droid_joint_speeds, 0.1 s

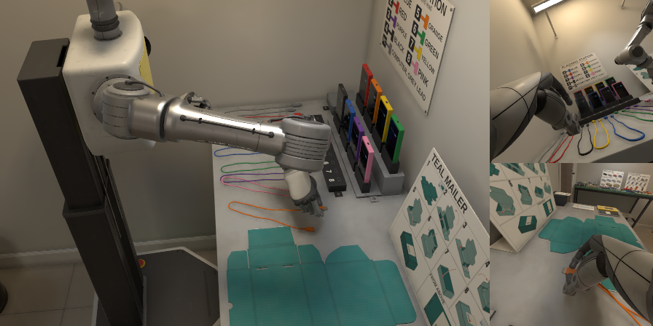R joints 79 42 -101 104 -123 98 15, 550 -234 56, 47 -6 -88, -19 -98 -4, 3, tips 18 38 121, 20 64 122, 7 49 68, -11 47 60. L joints -56 19 -20 129 -2 29 14, 284 237 93, 84 -31 -45, -48 -2 -88, 8, tips 17 -33 122, 18 -69 123, 7 -47 80, -11 -44 71. Torso joints 801. Base. Camera 237 -1119 1025, 9 75 -65, 99 -15 -4

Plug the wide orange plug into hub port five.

[-0.05, 0.47, 0.44, -0.01, 0.70, -0.50, -0.40, 1.00, 0.010, 0.020, -0.008, 0.003, -0.020, -0.015, 0.000, 0.000, 0.000, 0.000, 0.000, 0.000, 0.00, 0.00, 0.00, 0.00, 0.00, 0.00, 0.00, 0.92, 0.000, 0.000, 0.000, 0.000, 0.000, 0.000, 0.000, 0.000, 0.000, 0.000, 0.000, 0.000, 0.000, 0.000, 0.000, 0.00]
